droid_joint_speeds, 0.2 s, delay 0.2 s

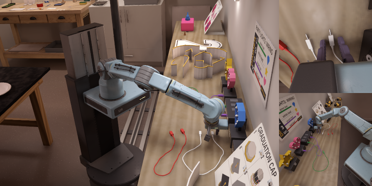R joints 15 74 47 58 -54 84 -130, 693 99 21, -21 27 -94, 80 60 -1, 30. Torso joints 495. Base. Camera 1307 -903 888, -65 59 -48, 70 72 -7

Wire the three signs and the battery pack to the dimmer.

[-0.01, 0.01, 0.00, -0.02, 0.00, 0.00, -0.01, 0.59, 0.000, 0.000, 0.000, 0.00]
